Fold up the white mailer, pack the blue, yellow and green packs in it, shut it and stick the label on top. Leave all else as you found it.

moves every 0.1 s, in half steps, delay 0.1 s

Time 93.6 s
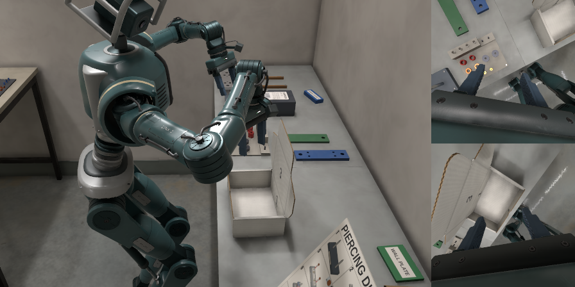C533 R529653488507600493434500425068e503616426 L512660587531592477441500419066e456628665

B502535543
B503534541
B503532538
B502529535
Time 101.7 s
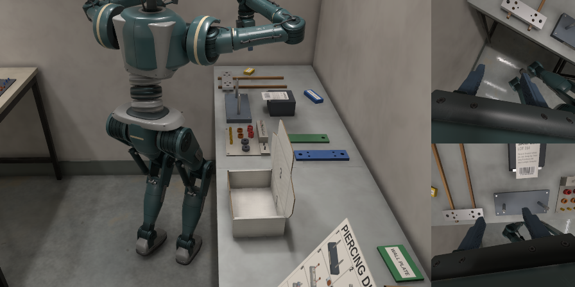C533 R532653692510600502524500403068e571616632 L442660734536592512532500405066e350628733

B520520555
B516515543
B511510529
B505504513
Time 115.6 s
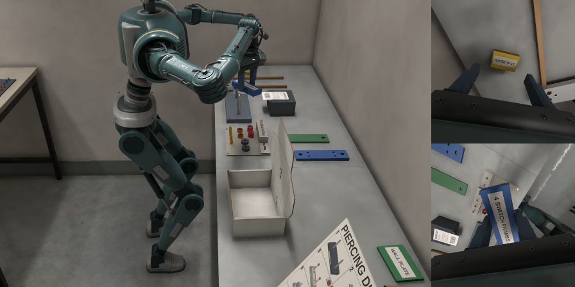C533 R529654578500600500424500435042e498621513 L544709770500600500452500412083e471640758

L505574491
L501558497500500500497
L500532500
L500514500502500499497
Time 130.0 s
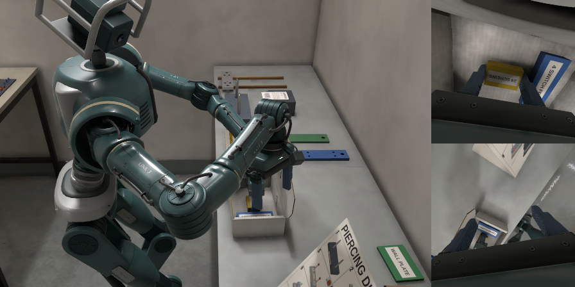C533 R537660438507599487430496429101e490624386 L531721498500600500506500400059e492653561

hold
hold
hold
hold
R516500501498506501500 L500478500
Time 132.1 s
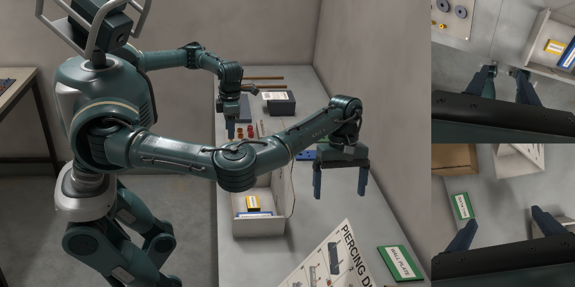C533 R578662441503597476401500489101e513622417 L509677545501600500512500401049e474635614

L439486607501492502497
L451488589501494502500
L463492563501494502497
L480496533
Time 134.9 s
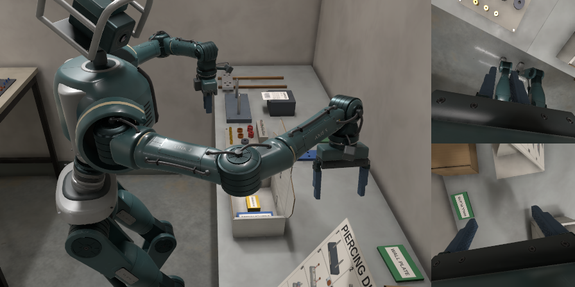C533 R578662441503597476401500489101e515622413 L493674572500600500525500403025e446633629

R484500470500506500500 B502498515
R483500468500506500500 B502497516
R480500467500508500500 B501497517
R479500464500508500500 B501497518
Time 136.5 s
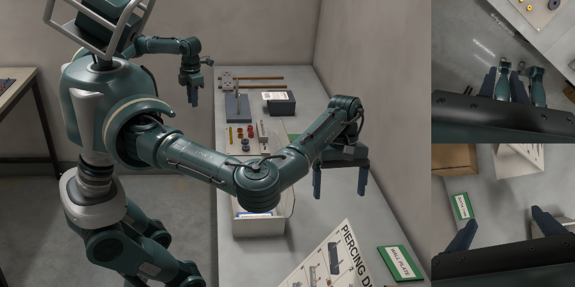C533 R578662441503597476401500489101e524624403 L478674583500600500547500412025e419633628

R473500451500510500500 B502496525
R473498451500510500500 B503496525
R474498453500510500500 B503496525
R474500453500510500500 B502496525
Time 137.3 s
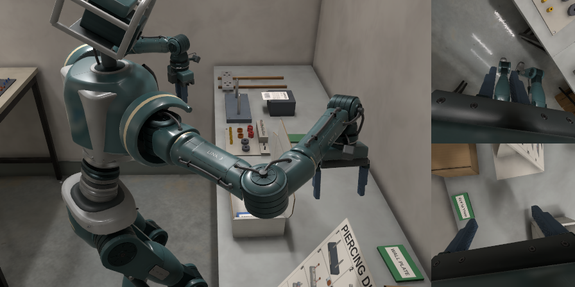C533 R578662441503597476401500489101e527624400 L468674589500600500560500420025e402633624

R476500452500510500500 B502496524
R473498455500510500500 L500500500 B502496524
R473498455500510500500 B502496524
R475500454500508500500 B502496523
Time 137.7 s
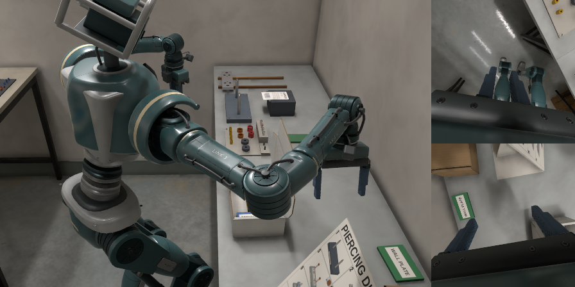C533 R578661441503597476401500489101e528624400 L463674591500600500566500425025e395633621

R475500456500508500500 B502497523
R475500456500510500500 B502497522
R476500458498510501500e469504475 B502497522
R479500459498508501500e467508476 Le500494500 B502496521
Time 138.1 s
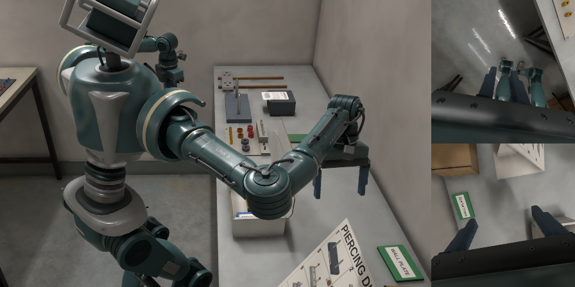C533 R578661441503597476401501489101e528624400 L457674592500600500571500429025e388633618

R479500459500508500500e467506476 B502496521
R478500462500508500500 B502497520
R479500464500508500500 B502498519
R480498465500508500500 B502497518
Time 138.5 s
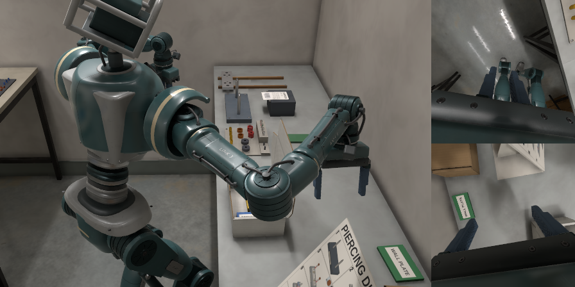C533 R578662441503597476401500489101e528625400 L453674593500600500575500434025e382632615

R482498466500506500500 B502497517
R485500467500506500500 B502497516
R484500470500506500500 B501498515
R483500473500506500500 B501498515
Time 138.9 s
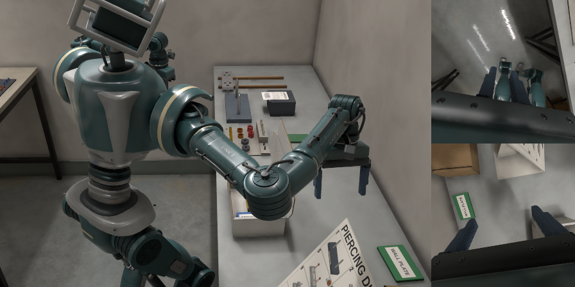C533 R578662441503597476401501489101e527625400 L449674594500600500578500438025e377632612

R486500474500506500500 B501498514
R489500476e481506487 B501498512
R490500478498504501500e481510491 B501498511
R488500479500504500500 B501498510
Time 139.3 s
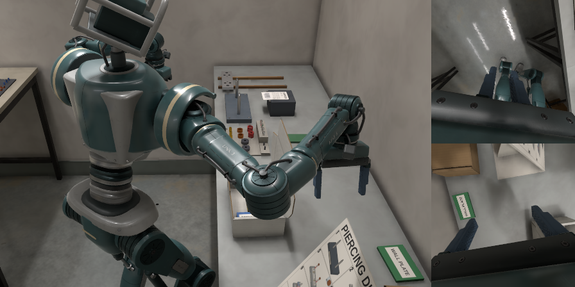C533 R578662441503597476401501489101e527626401 L446674594500600500581500441025e373632609

R490500483500504500500 B501499510
R491500484500504500500 B501499508
R491498486 B501499507
R495500489500502500500 B501499506
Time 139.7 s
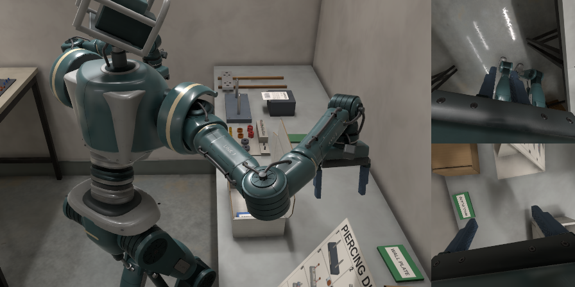C533 R578662441503597476401501489101e527626401 L444674595500600500582500443025e371632608

R496500491 B500499505
R497500493500502500500 B500499503
hold
R499500498 B500500501
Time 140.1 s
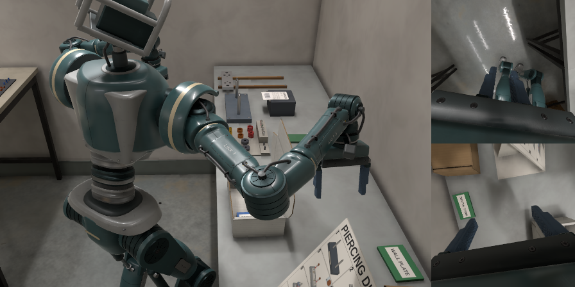C533 R578662441503597476401501489101e527626401 L443674595500600500583500444025e370632607

hold
hold
hold
R520506500500500500497e511490504
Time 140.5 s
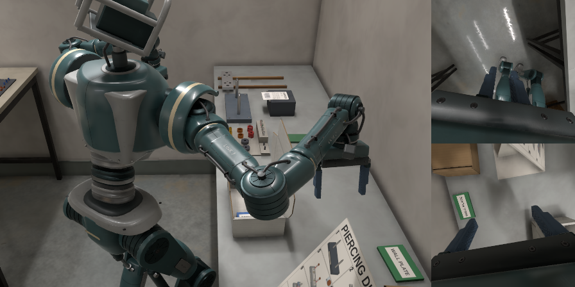C533 R578662441503597476401501489101e527626402 L443674595500600500583500445025e370632607

R542514500e518474511
R572526500e534460522
R597532499500500500500e552460536
R610536500e563482546
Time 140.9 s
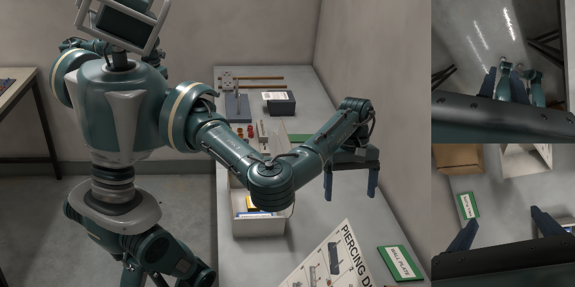C533 R590665441503597476401500489098e534619406 L443674595500600500583500445025e370632607

R612540499500500500500e566500553
R603546499e565514556
R592556499
R570578499
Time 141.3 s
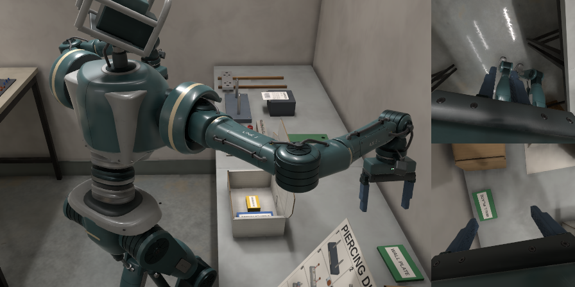C533 R610673441502597476401499489098e545620415 L443674595500600500583500445025e370632607

R548600495
R535608495
R529606496
R522584496
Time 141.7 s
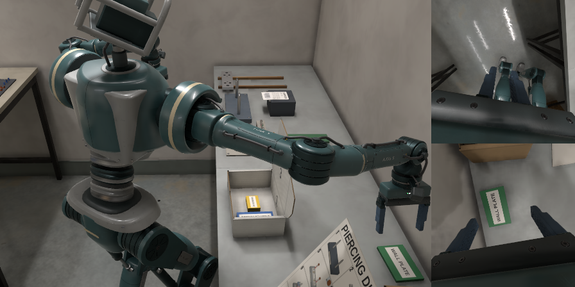C533 R623696440502597476401500490098e555625427 L443674595500600500583500445025e370632607

R514556498
R506528499500500500500
hold
hold
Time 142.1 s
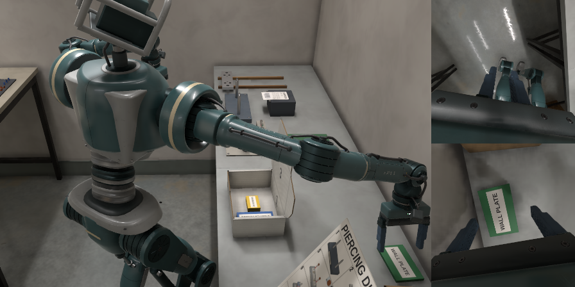C533 R626706439502597476401500490098e557627431 L443674595500600500583500445025e370632607

hold
R508538498500500500497
R514574498
R511572499
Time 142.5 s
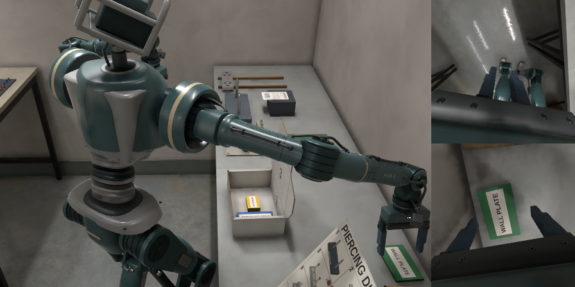C533 R627714439502597476401500490095e560630435 L443674595500600500583500445025e370632607

R504544498500500500497
R500520500
R500510500500500500497
hold
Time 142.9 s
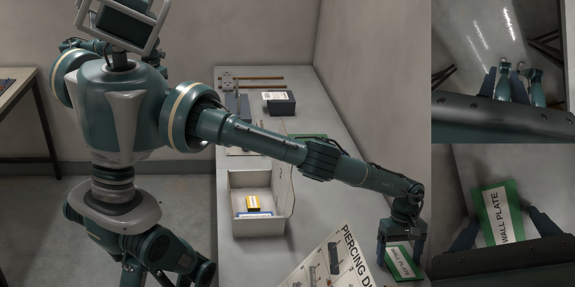C533 R628720439502597476401500490088e561633438 L443674595500600500583500445025e370632607

R500502500500500500497
hold
R500502500500500500497
hold
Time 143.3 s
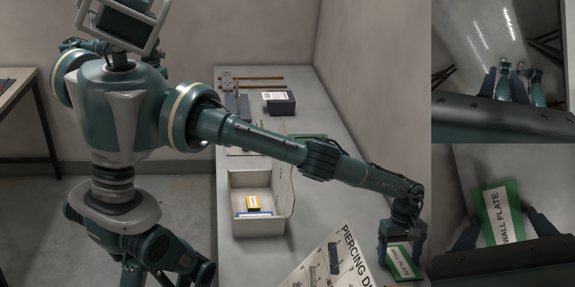C533 R628720439503597476401500490083e561633438 L443674595500600500583500445025e370632607

R500502500500500500497
hold
R500502500500500500497
hold
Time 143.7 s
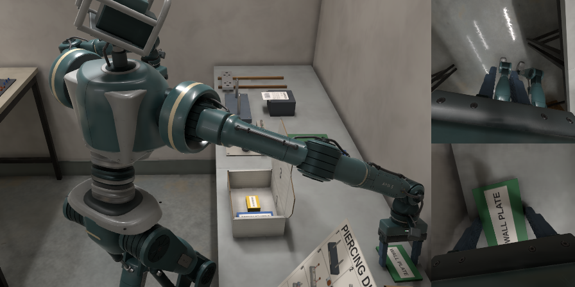C533 R628720439503597476401500490077e561633438 L443674595500600500583500445025e370632607

R500502500500500500497
hold
R500498500
R496480500500500500497
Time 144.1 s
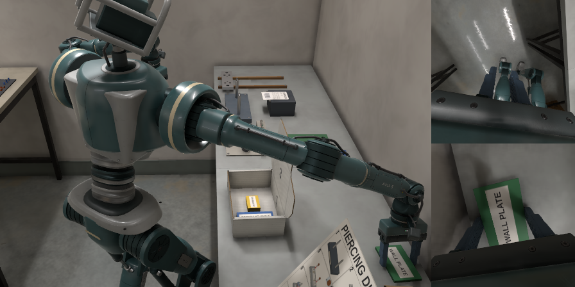C533 R628720439503597476401500490076e561633438 L443674595500600500583500445025e370632607

R489454501
R480420505500498500500
R472394511500494500500
R467382515500492500500
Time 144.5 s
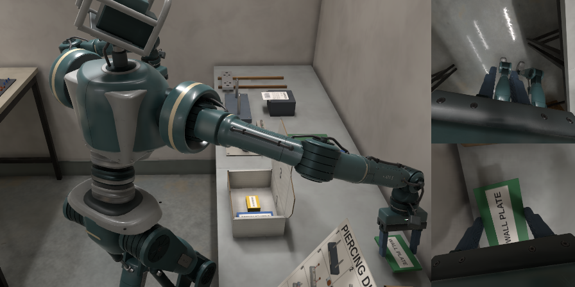C533 R624704440503597476401500487075e556626428 L443674595500600500583500445025e370632607

R465382520500488500500
R463384530500482500500e467486458
R461388540500474500500
R461396553501460502500
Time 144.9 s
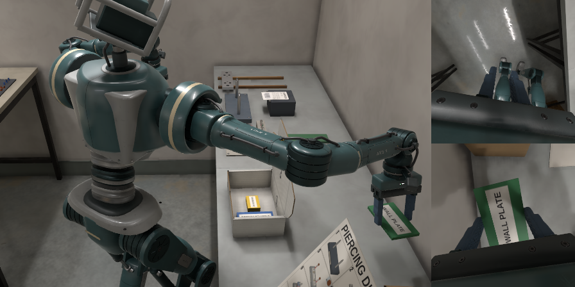C533 R615680446507597477403501474075e549622419 L443674595500600500583500445025e370632607

R458404566499448503500
R457408573499442503500
R456408576499440503500
R454414581501438502500
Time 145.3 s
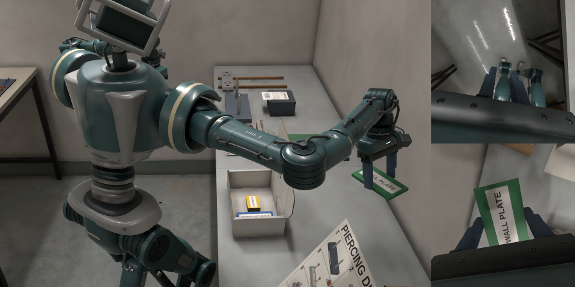C533 R607661459514597480419500442075e547621417 L443674595500600500583500445025e370632607

R451422584501438502500
R448436592500438500500
R447454595500440500500
R462474566499460503500
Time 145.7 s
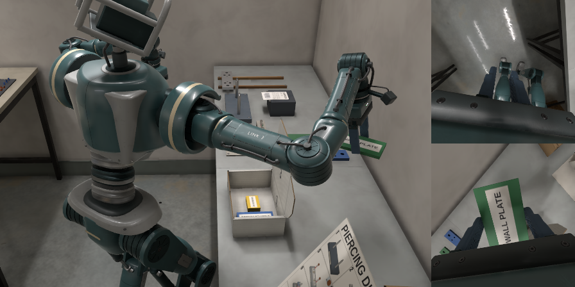C533 R597646478522597489454501411075e551622422 L443674595500600500583500445025e370632607

R481490531499480503500
R491498515501490502500
R492498512500492500500
R491496515500492500500
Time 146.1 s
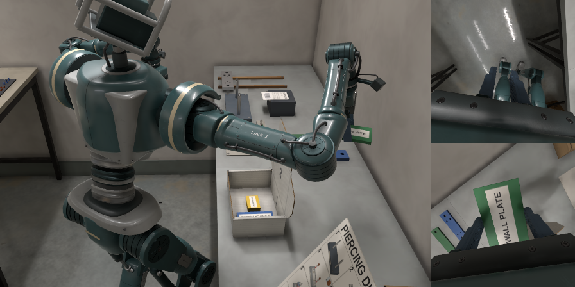C533 R592643485523597492469500405075e555623427 L443674595500600500583500445025e370632607

R491496515500492500500
R493496514500492500500
R492496512500492500500
R491496513501492502500
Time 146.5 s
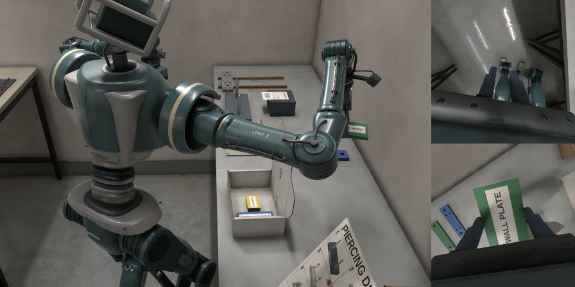C533 R590642489524597494475500403075e556623429 L443674595500600500583500445025e370632607

R491496515501492502500
R493496514500492500500
R492498512502492499500e502494504
R492500506503494501500e497498499
